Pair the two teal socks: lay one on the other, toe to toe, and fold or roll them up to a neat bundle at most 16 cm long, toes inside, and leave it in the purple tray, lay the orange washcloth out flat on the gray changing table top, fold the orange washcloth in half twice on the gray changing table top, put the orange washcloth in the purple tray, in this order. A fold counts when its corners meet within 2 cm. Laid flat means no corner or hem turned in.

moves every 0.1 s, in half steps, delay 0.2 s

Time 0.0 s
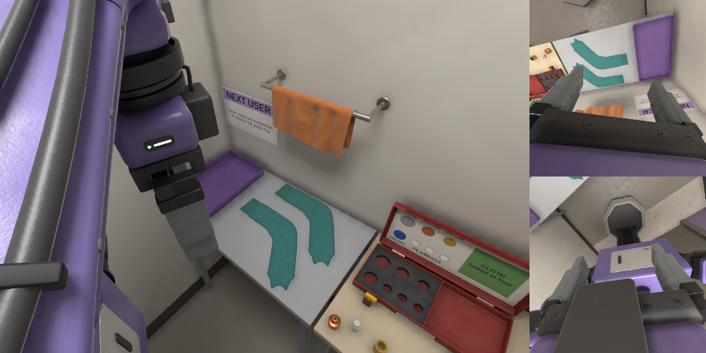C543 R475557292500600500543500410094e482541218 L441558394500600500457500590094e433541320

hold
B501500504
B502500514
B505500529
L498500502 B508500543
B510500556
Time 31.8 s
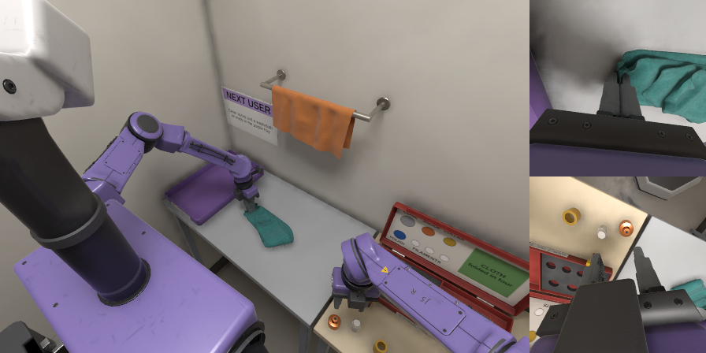C543 R538677316500600500401500515045e568595243 L471711424507599492565490425005e409602404

L500480498
hold
hold
hold
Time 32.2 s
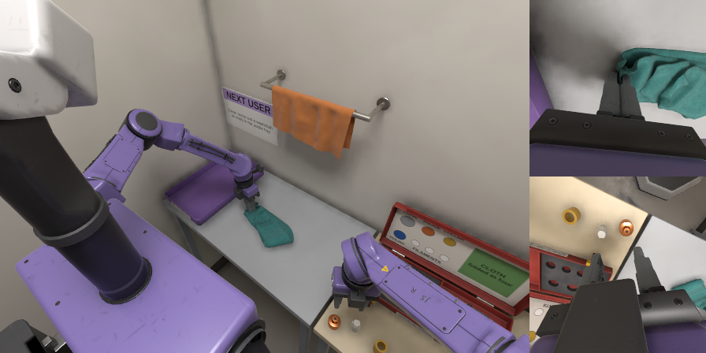C543 R538677316500600500401500515045e568595243 L471708423507599492565490425005e408599404

hold
hold
hold
hold
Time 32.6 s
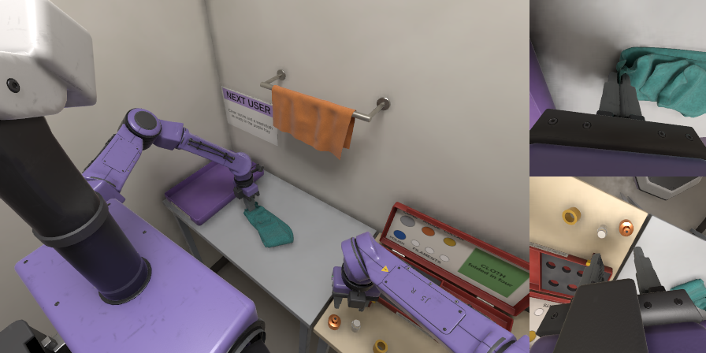C543 R538677316500600500401500515045e568595243 L471708423507599492565490425005e408599404

hold
L511472485508504506500
L524444469515506511500e529446486
L543424446517508513500e543430480
L554422429
L564434419506502508500
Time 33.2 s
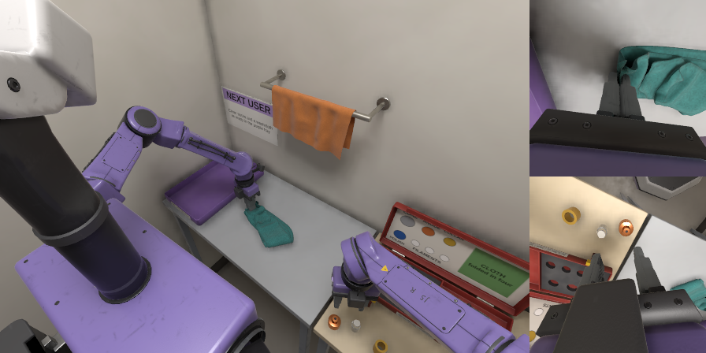C543 R538677316500600500401500515045e568595243 L474702420503600498564496423005e411593402

L570450412504500506500
L572474410506500506500
L572494410508500506500
L570516410510500507500
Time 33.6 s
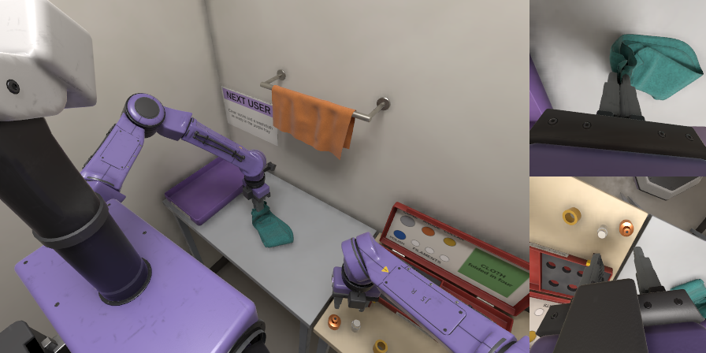C543 R538677316500600500401500515045e568595243 L485693407499600502563502422005e420585398

L566530417510500509500
L558544425510500509500e596526455
L551554435512502509500e588536455
L545560444512502507500
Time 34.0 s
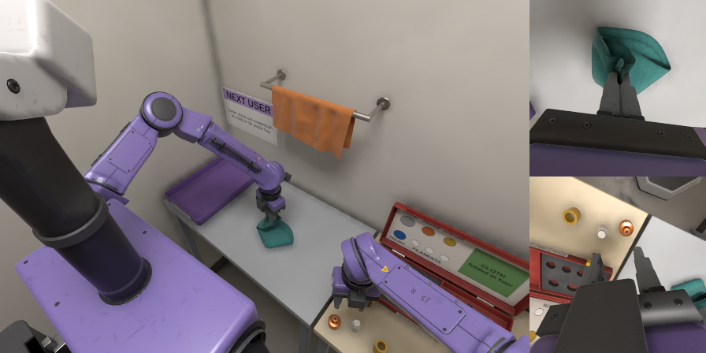C543 R538677316500600500401500515045e568595243 L495696393494600507563509423005e436585391

L540560452512500507515
L532544460
L524524469504500502520
L519508475502500500500
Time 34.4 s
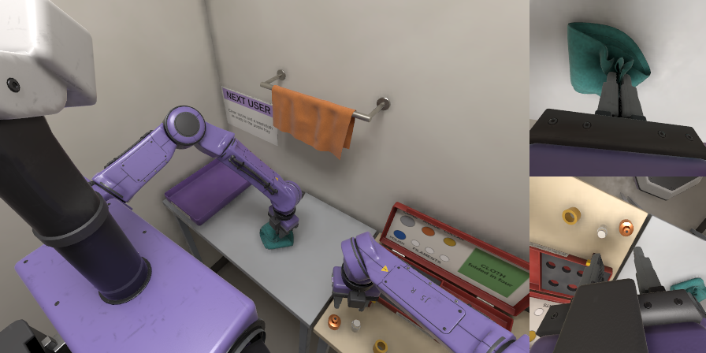C543 R538677316500600500401500515045e568595243 L502705385490599513562517423020e448592384

L517496477500500500506
L513466483496500496500
L509438490492496492515
L500424500489478489500
